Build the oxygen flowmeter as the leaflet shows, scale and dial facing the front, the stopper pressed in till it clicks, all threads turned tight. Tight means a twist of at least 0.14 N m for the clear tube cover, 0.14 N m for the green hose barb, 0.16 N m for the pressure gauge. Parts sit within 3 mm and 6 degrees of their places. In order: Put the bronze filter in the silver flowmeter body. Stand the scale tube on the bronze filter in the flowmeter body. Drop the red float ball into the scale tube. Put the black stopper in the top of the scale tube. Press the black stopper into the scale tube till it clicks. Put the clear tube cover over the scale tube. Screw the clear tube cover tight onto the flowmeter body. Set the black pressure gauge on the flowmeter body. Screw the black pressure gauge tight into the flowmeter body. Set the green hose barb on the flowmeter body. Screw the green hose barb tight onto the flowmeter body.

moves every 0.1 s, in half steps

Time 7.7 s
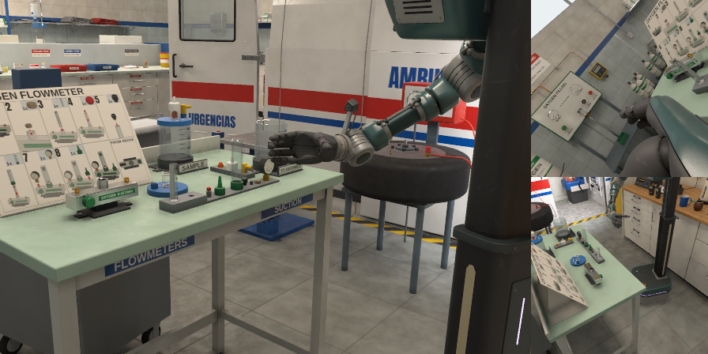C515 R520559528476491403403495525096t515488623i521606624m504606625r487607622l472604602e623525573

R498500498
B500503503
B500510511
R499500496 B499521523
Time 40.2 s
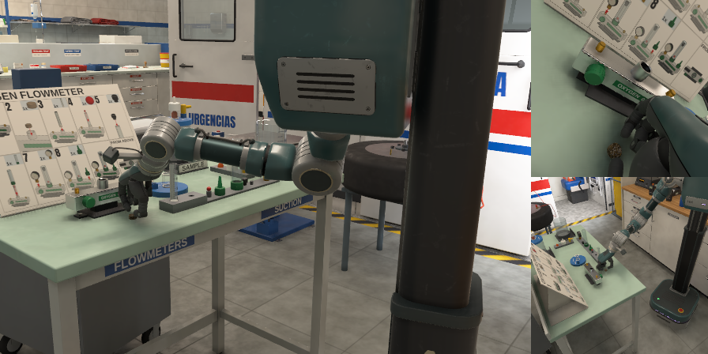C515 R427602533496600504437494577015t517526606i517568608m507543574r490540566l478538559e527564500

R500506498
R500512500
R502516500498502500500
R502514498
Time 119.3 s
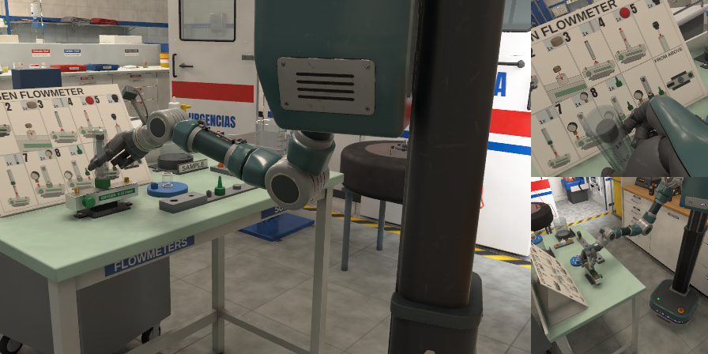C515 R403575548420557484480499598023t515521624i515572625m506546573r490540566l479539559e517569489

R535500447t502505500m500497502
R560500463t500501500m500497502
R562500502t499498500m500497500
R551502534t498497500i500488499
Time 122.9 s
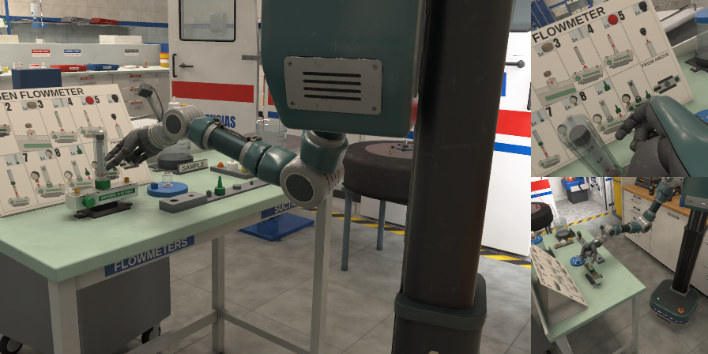C515 R411574551420557483479499598022t505520623i515571625m506543574r490540566l479539559e522569492

Rt516503502
R480510487t518501502i500503500
R484510475t519501502
R487512466t521501502
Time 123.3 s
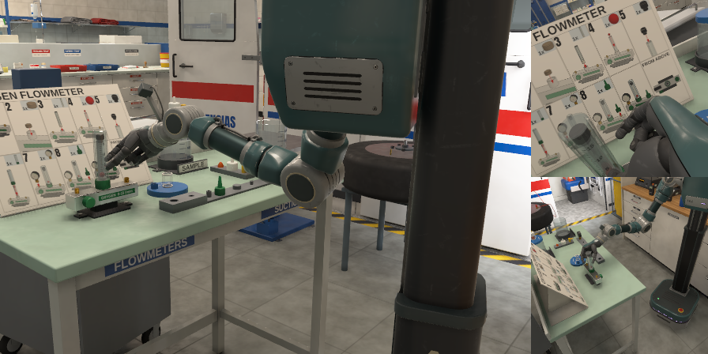C515 R411574550420558483478499598022t508522623i516573625m506543574r490540566l479539559e523569492

R485510467t521499501
Rt512501500
R505498497t494499499
Rt488499500
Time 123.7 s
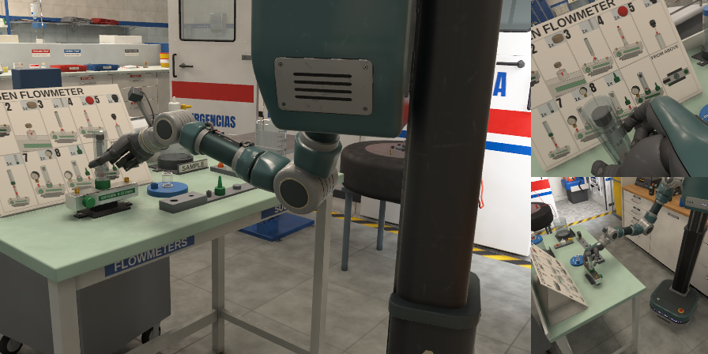C515 R407576545420557483479499598023t526520625i516574625m506543574r490540566l479539559e521570488

hold
hold
hold
R503500496t499500500
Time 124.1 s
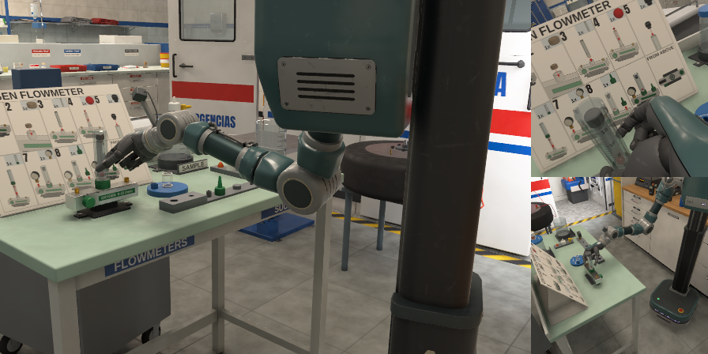C515 R409576546420557483479499598024t516520625i516574625m506543574r490540566l479539559e522571488

hold
hold
hold
hold
Rt500506500i500496500
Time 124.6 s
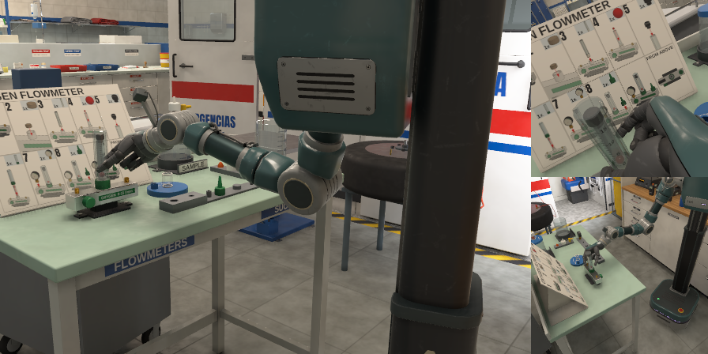C515 R409576546420557483479499598024t515520625i516574625m506543574r490540566l479539559e522571488

R500498498
Rt500506500i500496500
Rt500506500i500496500
Rt500500499i499496500
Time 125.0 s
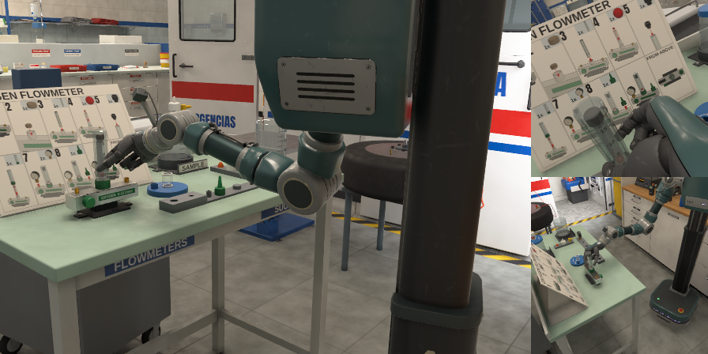C515 R409576546420557483479499598016t515525625i516569625m506543574r490540566l479539559e522571488

Rt500500499i499496500
Rt500503499i500499500
Rt501517496i502488496m500500499r500500499l500501499
Rt503531490i504475491m500500497r500500497l501501498
Rt504539484i505467485l501501497
Rt504537484m500500497r500500497
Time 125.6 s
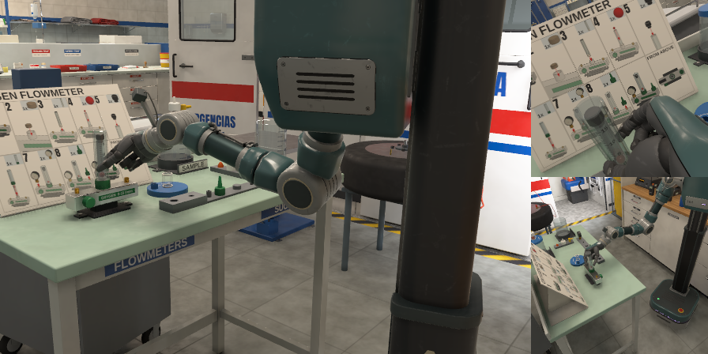C515 R409576546420557483479499598012t515527624i516566625m506543571r490540564l479540557e522571488

Rm500500497r500500497l500500498
Rm500500497r500500497l500500498
Rt504536485m500500497r500500497l500500498
R502496498502506500500
